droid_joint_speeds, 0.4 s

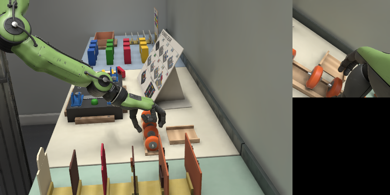R joints -22 38 76 -8 46, 369 -465 57, 25 -7 -97, 92 -28 26, 56, tips 15 11 125, 24 82 125, 6 83 125, -10 40 66. Torso joints 886. Base. Camera 33 -1352 566, 32 86 -39, 93 -36 -3

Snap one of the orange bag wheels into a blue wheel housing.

[0.07, -0.07, -0.13, 0.07, -0.10, 0.41, 0.000, 0.000, 0.000, 0.000, 0.000, 0.000, 0.000, 0.000, 0.000, 0.000, 0.000, 0.000, 0.000, 0.000, 0.000, 0.000]
